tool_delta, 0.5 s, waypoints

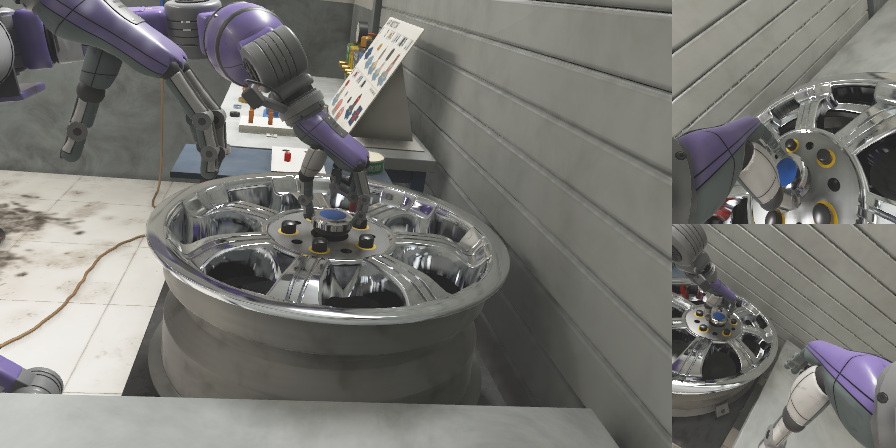R -154 154 508, 0 100 0, 100 0 9, 96, tips 15 -12 123, 21 106 124, 4 106 125, -13 107 122. L 26 297 781, 0 100 1, -97 -1 23, 34, tips 15 -14 124, 15 -80 125, 6 -45 63, -10 -42 56. Base. Camera 1197, 4 37 93, 99 -10 0

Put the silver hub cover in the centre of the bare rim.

L500501514501501500485t501482497i502517497m500500500r500501500 B500500500
